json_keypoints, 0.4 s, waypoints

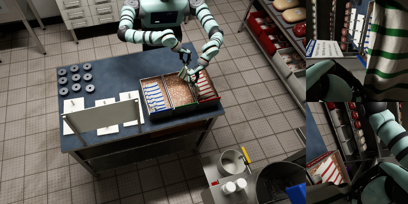R 603 78 1052, 46 10 -88, -17 99 2, 0, tips 15 34 103, 18 45 104, 3 38 106. L 754 99 1052, 58 10 -81, -17 99 0, 0, tips 13 -35 103, 16 -46 105, 4 -42 104. Base. Camera 1436 -189 2075, -50 4 -87, 8 100 0
{"right": {"points": [547.2, 66.1, 1158.0, 604.4, 68.2, 1052.1, 601.0, 87.9, 1052.5], "thumb": [14.7, 34.4, 102.6], "index": [18.5, 44.7, 104.3], "middle": [3.3, 38.0, 105.6]}, "left": {"points": [684.5, 87.5, 1149.6, 752.3, 109.2, 1052.5, 755.7, 89.4, 1052.5], "thumb": [13.0, -35.4, 102.9], "index": [15.6, -46.4, 105.2], "middle": [3.6, -41.8, 103.8]}, "base": [0.0, 0.0, 0.000]}

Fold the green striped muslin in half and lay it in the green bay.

{"right": {"points": [550.4, 107.8, 1155.2, 606.5, 113.0, 1048.8, 603.2, 132.7, 1049.9], "thumb": [14.7, 46.6, 97.7], "index": [17.2, 35.6, 100.4], "middle": [4.3, 31.7, 101.5]}, "left": {"points": [691.5, 125.3, 1147.6, 757.7, 147.3, 1049.5, 761.3, 127.6, 1049.5], "thumb": [14.5, -49.5, 96.8], "index": [16.3, -33.2, 99.4], "middle": [3.9, -39.6, 102.3]}, "base": [0.0, -0.1, 0.000]}
